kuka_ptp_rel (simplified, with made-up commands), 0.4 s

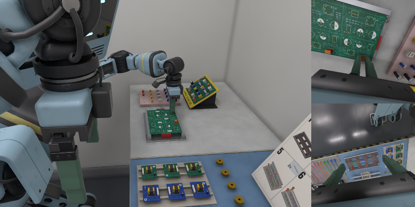R joints 47 128 30 102 140 -114 31, 317 -385 347, 0 0 -100, 0 100 0, 110. L joints 133 49 -88 94 -85 96 -134, 564 288 50, 1 0 -100, 0 100 0, 14. Torso joints 255. Base. Camera 392 -643 570, 9 88 -47, 100 -10 1

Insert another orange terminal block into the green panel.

L: PTP_REL {A1 -0.27, A2 0.08, A3 -0.07, A4 0.29, A5 -0.19, A6 -0.27, A7 0.19}
L: GRIP(8.0)
